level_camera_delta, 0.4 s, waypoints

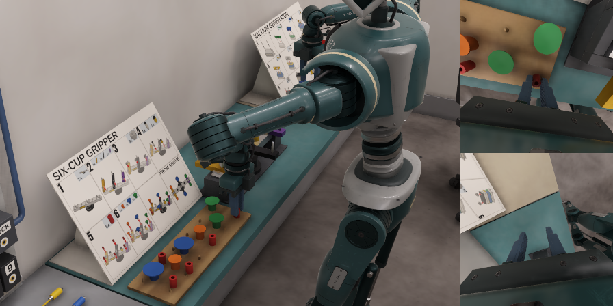R 260 855 1947, 1 100 0, 79 0 -61, 39. L 15 991 1402, 0 100 0, 48 0 88, 17. Base. Camera 1027, 0 50 86, 100 0 0

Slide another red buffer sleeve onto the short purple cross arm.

R500500500500500499500 L500486501499500499483 B499500500
